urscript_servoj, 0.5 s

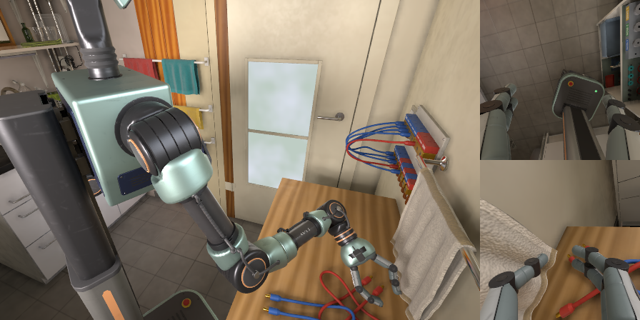R joints 10 19 80 -42 -93 -142, 446 -569 900, -10 -86 -50, -76 39 -52, 36, tips 0 -27 145, 12 26 147, -12 26 147. L joints -26 5 121 5 -95 107, 273 255 800, 0 0 -100, 25 -97 0, 126, tips 0 75 145, 12 -74 147, -12 -74 147. Torso joints 787. Base. Camera -68 -616 1523, 54 67 -51, 77 -63 -2
servoj([0.1758, 0.3260, 1.3978, -0.7253, -1.6251, -2.4725]) # right
rq_move(182) # right
set_thumb([0.000, -0.027, 0.145]) # right
set_index([0.012, 0.026, 0.147]) # right
set_middle([-0.012, 0.026, 0.147]) # right
servoj([-0.4607, 0.0937, 2.1182, 0.0832, -1.6518, 1.8712]) # left
rq_move(0) # left
set_thumb([0.000, 0.075, 0.145]) # left
set_index([0.012, -0.074, 0.147]) # left
set_middle([-0.012, -0.074, 0.147]) # left
set_torso([0.787])
set_base([0.000, 0.000, 0.0000])

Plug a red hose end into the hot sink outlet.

servoj([0.3665, 0.4322, 1.2813, -0.1616, -1.6696, -2.0994]) # right
rq_move(183) # right
set_thumb([0.000, -0.028, 0.145]) # right
servoj([-0.4629, 0.0936, 2.1202, 0.0830, -1.6511, 1.8713]) # left
set_base([0.000, 0.000, -0.0001])
